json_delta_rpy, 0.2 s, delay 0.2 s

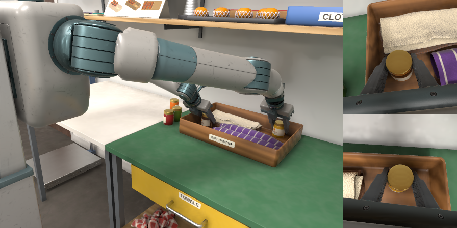R 909 -436 42, 57 -6 -82, -12 -99 0, 51. L 778 -127 42, 70 -4 -71, -5 -100 0, 51. Base. Camera -284 -737 529, 73 58 -36, 63 -78 3

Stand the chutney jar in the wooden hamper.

{"right": {"position": {"x": 0.1, "y": 0.4, "z": 0.5}, "rotation": {"roll": 0.1, "pitch": 0.0, "yaw": 0.0}, "grip": 0.52}, "left": {"position": {"x": 0.4, "y": -0.5, "z": -0.2}, "rotation": {"roll": -0.1, "pitch": 0.1, "yaw": 0.0}, "grip": 0.52}}
